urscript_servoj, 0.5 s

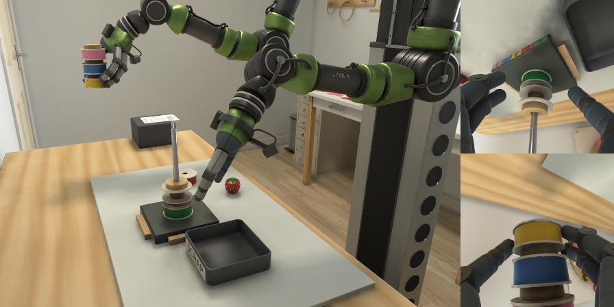R joints 5 17 97 -11 -60 -112, 720 -232 247, 56 39 -73, -56 83 1, 50, tips 0 -33 145, 12 34 147, -12 34 147. L joints -8 0 100 -27 -61 -105, 581 166 100, 35 -26 -90, 61 79 0, 71, tips 0 45 145, 12 -44 147, -12 -44 147. Torso joints 752. Base. Camera 808 758 388, -39 -85 -34, -91 42 0
servoj([0.0814, 0.2978, 1.6965, -0.1973, -1.0436, -1.9501]) # right
rq_move(154) # right
set_thumb([0.000, -0.033, 0.145]) # right
set_index([0.012, 0.034, 0.147]) # right
set_middle([-0.012, 0.034, 0.147]) # right
servoj([-0.1349, 0.0006, 1.7487, -0.4640, -1.0733, -1.8412]) # left
rq_move(111) # left
set_thumb([0.000, 0.045, 0.145]) # left
set_index([0.012, -0.044, 0.147]) # left
set_middle([-0.012, -0.044, 0.147]) # left
set_torso([0.752])
set_base([0.000, 0.000, 0.0000])

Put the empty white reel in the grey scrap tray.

servoj([0.1247, 0.3169, 1.6690, -0.2140, -1.0307, -1.9366]) # right
rq_move(183) # right
set_thumb([0.000, -0.020, 0.142]) # right
set_index([0.012, 0.022, 0.145]) # right
set_middle([-0.012, 0.022, 0.145]) # right
servoj([-0.1346, -0.0003, 1.7500, -0.4638, -1.0736, -1.8417]) # left
rq_move(110) # left
set_base([0.000, 0.000, -0.0003])
